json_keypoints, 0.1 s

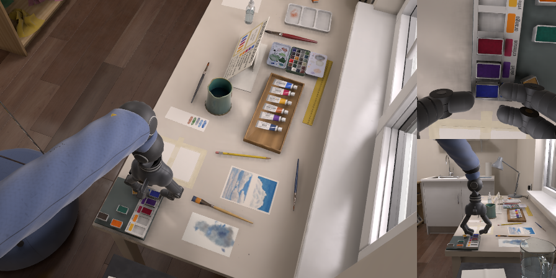R 728 -171 776, 0 1 -100, -96 29 0, 28, tips 0 -26 159, 15 25 160, -15 24 160. Base. Camera 864 -618 1823, 0 52 -85, 100 6 4
{"arm": {"points": [728.3, -172.0, 896.1, 751.5, -177.7, 776.1, 705.3, -163.9, 776.2], "thumb": [0.0, -26.3, 158.7], "index": [15.2, 24.6, 159.9], "middle": [-15.2, 24.2, 159.6]}, "base": [0.0, 0.0, 0.000]}

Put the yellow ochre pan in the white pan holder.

{"arm": {"points": [728.0, -172.4, 903.5, 751.2, -178.1, 783.5, 704.9, -164.3, 783.6], "thumb": [0.0, -25.7, 158.7], "index": [15.2, 24.8, 159.8], "middle": [-15.2, 24.4, 159.5]}, "base": [0.0, 0.1, 0.000]}
